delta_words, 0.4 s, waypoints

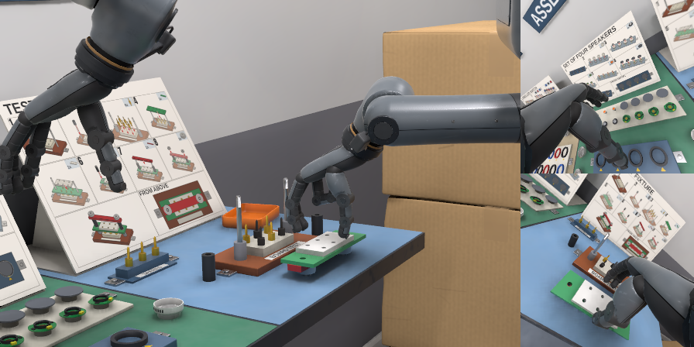R 86 355 1289, -1 100 0, -84 -1 54, 60, tips 17 8 124, 27 85 124, 6 85 125, -13 41 62. L -227 203 961, 0 100 0, 98 0 -22, 96, tips 17 13 122, 29 -106 123, 6 -107 125, -18 -107 121. Camera 419, -1 20 98, 100 3 0

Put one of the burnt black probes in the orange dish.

R left 64 up 21 away 14 tipaway 2 tipleft 3 close 26t500514500i499485500m500485500r500499505 L right 0 tipaway 0
